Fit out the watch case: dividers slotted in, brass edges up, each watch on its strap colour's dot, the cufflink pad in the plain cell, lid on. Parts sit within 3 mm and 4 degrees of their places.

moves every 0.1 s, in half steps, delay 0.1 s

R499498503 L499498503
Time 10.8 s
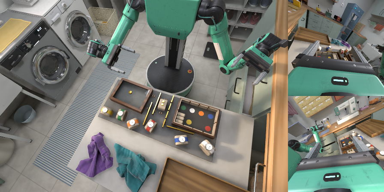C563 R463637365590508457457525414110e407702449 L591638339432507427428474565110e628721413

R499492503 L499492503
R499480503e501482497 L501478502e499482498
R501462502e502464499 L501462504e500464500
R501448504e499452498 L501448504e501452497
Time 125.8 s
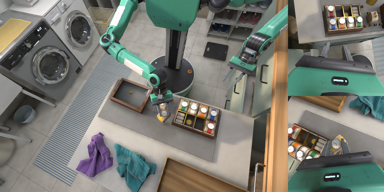C563 R508687311514579440403499476034e431642407 L592673350464582455422500563043e679598431

R613498490499462498500
R602500491499466498500
R593504495498468501500
R573508497498474501500
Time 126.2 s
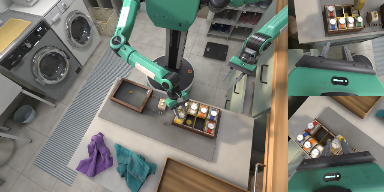C563 R531688308530579447413500451034e447643402 L592673350464582455422500563043e679598431

R554510499500482500500
R527512499499490498500
R509512501
hold
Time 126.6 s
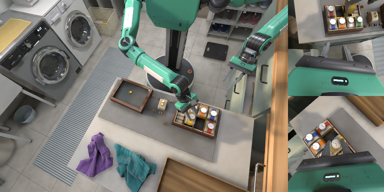C563 R544690307537579451421499439034e457644401 L592673350464582455422500563043e679598431

hold
R499498503
hold
hold
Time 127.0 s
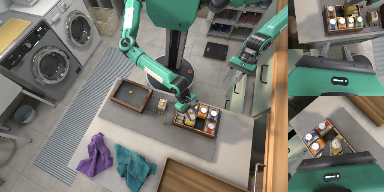C563 R544692307538579451421500438034e457645401 L592673350464582455422500563043e679598431

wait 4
R499500503501500502500
R499504503
R499506503
R499508504
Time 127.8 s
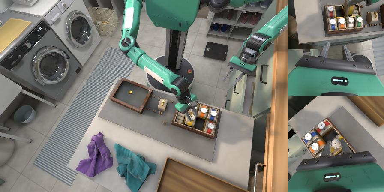C563 R544693307537579451421499439034e458645401 L592673350464582455422500563043e679598431

R499510504
R499510503
R499508503
R499508503
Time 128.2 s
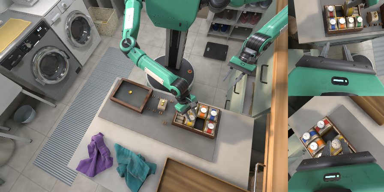C563 R544695307537579452421499439034e458646401 L592673350464582455422500563043e679598431

R499508503
R499510503
R499510503
R497510503
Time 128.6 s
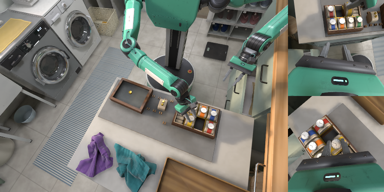C563 R544698307537579451421499438034e459647402 L592673350464582455422500563043e679598431

R497508503
R499508503
R499508503
R499510503
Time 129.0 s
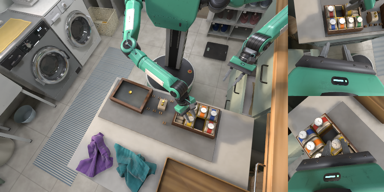C563 R544700307537579452421499438034e459649402 L592673350464582455422500563043e679598431

R499508503
R499506503
R499502504
hold
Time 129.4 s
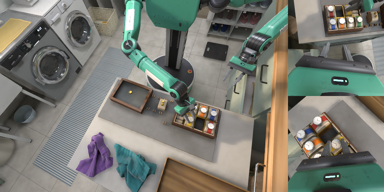C563 R544702307537579451421499438034e460650402 L592673350464582455422500563043e679598431

hold
hold
R499500503500500500510
R499498503500500500509
hold
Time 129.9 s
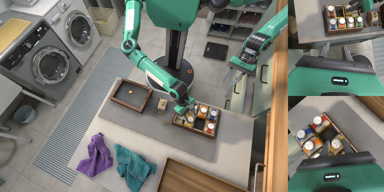C563 R544702307537579451421499439043e459650402 L592673350464582455422500563043e679598431

hold
hold
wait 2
R499484503 L488500502500498500487
R499470503 L474504498
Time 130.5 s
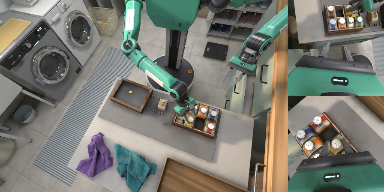C563 R544702307537579451421499439043e459650402 L592673350464582455422500563043e679598431

R497450503 L454508496500496500500
R493432504 L437514493502494499500
R480414511 L417518490502492499500
R466404518 L401522488502490499500
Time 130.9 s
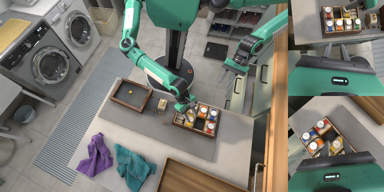C563 R543693307537579451421499439043e457645401 L583675349465582455420500560030e678607422

R441410526 L393522489499488498500
R423428534 L393522489499488498500
R408452539500502500500 L394522486500488500500e410622393
R402474543 L397522488502488499500
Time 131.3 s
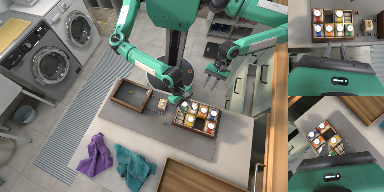C563 R532676312537579451421499439043e443637402 L563680346470583453416500554030e668635399

R397490545 L395522488502490499500
R395498545 L394524491501490497500
R395500545502500499500 L398524490501490497500
R395500545502502499500 L397522488500488500500
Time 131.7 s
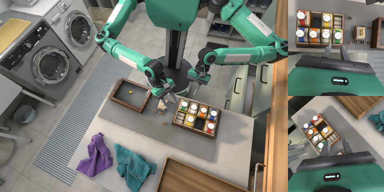C563 R511672320537579450420499440043e422637410 L541685343474584452412500547030e646655380

R397500545 L397522488500488500500
R399500544 L399524489500490500500e385538458
R396500543500502500500 L406524491502492499500
R396500543e431498565 L417522492502492499500
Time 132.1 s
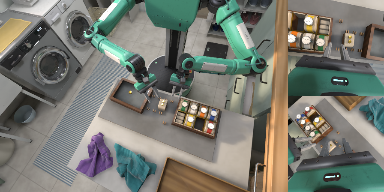C563 R490672329536579450420500440043e405638422 L520691339478584451408500540030e622666370

R397498545 L433522495500492500500
R397498545 L451520497
R399500544500502500500 L470516499500498500500
R404502540 L487510498500498500500
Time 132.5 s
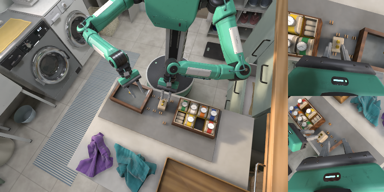C563 R468672338536579450419500441043e390638437 L505696338481585450406500535030e606671366

R415504536 L497504499
R430504529
R450506521 L501498502
R467508515
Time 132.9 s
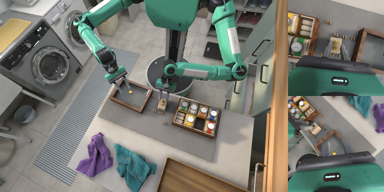C563 R450673345536579450419500442043e381639451 L503697337482585450406500534030e604672366

R484506508
hold
hold
hold
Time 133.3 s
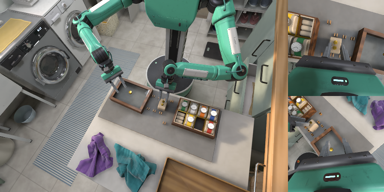C563 R445675347536579450419500442043e379639455 L503697337482585450406500534030e604672366

hold
hold
R503498501 L503500501
R504498501 L504500501
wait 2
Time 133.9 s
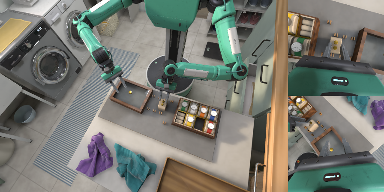C563 R445675346536579450419500442043e379639455 L504698337482585450406500534030e604672366

hold
L501504502
L501512502
L501518502
L503520501
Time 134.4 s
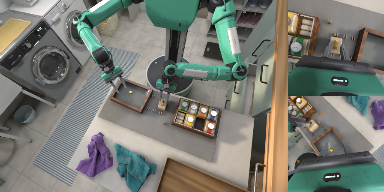C563 R446675346536579450419500442043e379639454 L504699337482585450406500534030e604672367

L503518501
L503512501
L501506502
hold
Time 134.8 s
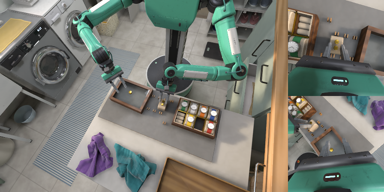C563 R446675346536579450419500442043e379639454 L504703337482585450406500534030e605674368

L501498502
L501496502500502500480
hold
hold
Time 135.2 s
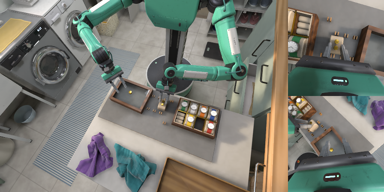C563 R446675346536579450419500442043e379639454 L504703337482585451406500535026e605674368

hold
hold
hold
L501490502498500501497
L501478502
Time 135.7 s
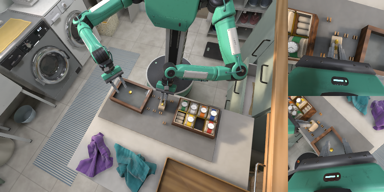C563 R446675346536579450419500442043e379639454 L504703337481585451406500535012e605674368

L504458499
L509440495
L525422486
L542416475
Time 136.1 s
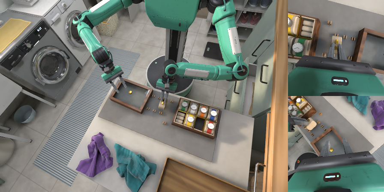C563 R446675346536579450419500442043e379639454 L504695337481585450406500535011e605671366

L563430462
L579452451502502499500
L589472445
L593484442
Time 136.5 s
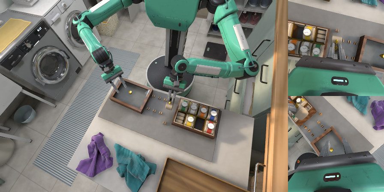C563 R446675346536579450419500442043e379639455 L516682329481585451407500536011e615663365

L594494441
L594500441498502501500
L593504442
L591506443500502500500
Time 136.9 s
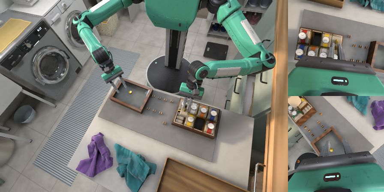C563 R446675346536579450419500442043e379639455 L535680317480585451407500537011e632657371

L584514449
L572522457
L544536475
L522540489
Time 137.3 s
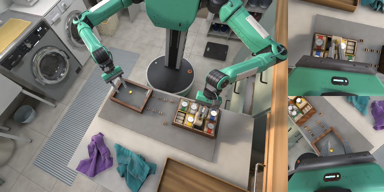C563 R446675346536579450419500442043e379639455 L552683306480585451407500538011e643653377

R499498503 L506534498
L500520500
L499508503
hold
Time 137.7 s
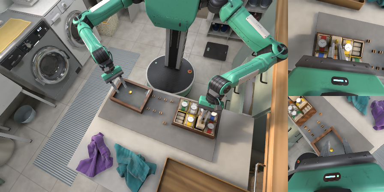C563 R446675346536579450419500442043e379639455 L555690304480585451407500537011e645655379

hold
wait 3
L497496503
hold
hold
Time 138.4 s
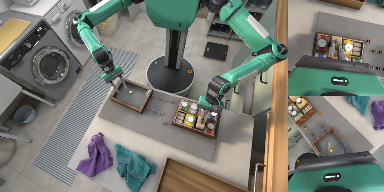C563 R446675346536579450419500442043e379639455 L555691304480585451407500537011e645655379

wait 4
L501500502
L501502502499502498500
L501506502
L501508502
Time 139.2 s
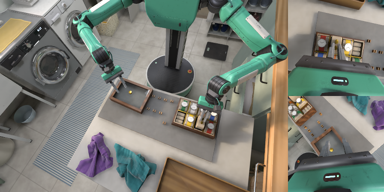C563 R446675346536579450419500442043e379639455 L555691304480585451407500538011e645655379

L501508502
L501508502
L499508503
L499510503
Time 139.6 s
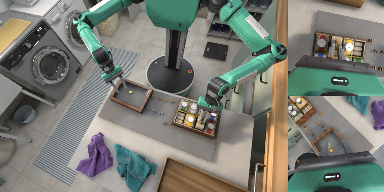C563 R446675346536579450419500442043e379639455 L555693304480585451408501538011e645656379

L501510502e499498498
L501510502
L501508502
L499508503
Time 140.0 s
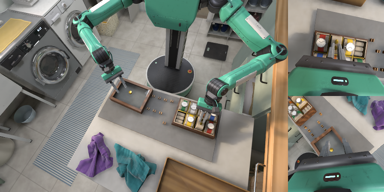C563 R446675346536579450419500442043e379640455 L555696304480585451408500538011e645656379

L501508502
L501510502
L501510502
L499510503
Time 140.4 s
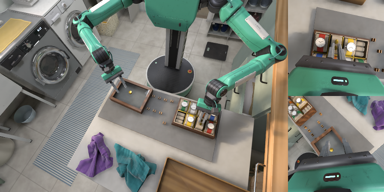C563 R446675346536579450419500442043e379640455 L555698304480585451408500538011e645657380

L499510503
L501510502
L501506502
hold
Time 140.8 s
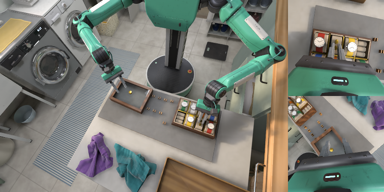C563 R446675346536579450419500442043e379640455 L555701304480585451408500538011e645658380

hold
L501498502500500500514
L501494502
hold
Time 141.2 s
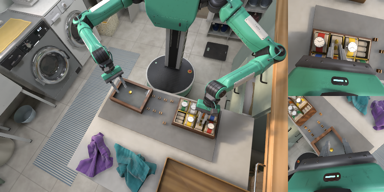C563 R446675346536579450419500442043e379640454 L555701304480585451408500538024e645658380

hold
hold
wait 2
R491492505500502500500 L499486503
R478488511500506500500 L494472506
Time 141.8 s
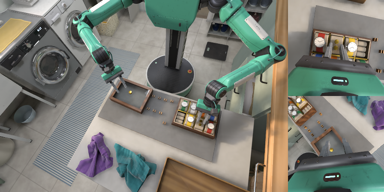C563 R446675346536579450419500442043e379640454 L555700304480585451408500538025e645657380

R459486518500510500500e485486526 L475462514500502500500
R441490526500512500500 L454462526500504500515
R422494532500514500500 L426470537498508501500
R411500536500516500500 L406480546498510501500
